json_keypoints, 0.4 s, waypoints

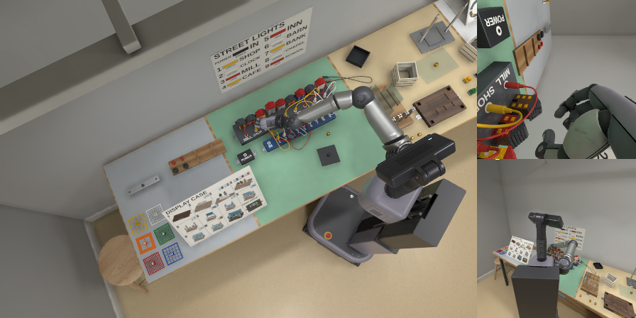R 674 -44 140, 64 -21 -74, 55 80 25, 11, tips 14 23 90, 14 56 91, 5 37 62, -8 33 55. Base. Camera 295 443 1687, 22 -17 -96, -82 -56 -9
{"arm": {"points": [596.7, -18.8, 228.0, 665.3, -56.7, 135.7, 682.3, -32.0, 143.4], "thumb": [14.5, 22.7, 90.2], "index": [14.4, 55.9, 91.4], "middle": [5.2, 36.5, 62.4], "ring": [-8.2, 33.4, 55.5]}, "base": [0.0, 0.0, 0.000]}

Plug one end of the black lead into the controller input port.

{"arm": {"points": [603.9, -113.9, 304.1, 629.8, -132.0, 187.3, 652.9, -111.8, 193.5], "thumb": [14.3, 22.6, 90.2], "index": [13.8, 56.1, 91.4], "middle": [5.2, 36.4, 62.6], "ring": [-8.3, 33.4, 56.0]}, "base": [-0.1, 0.2, 0.000]}
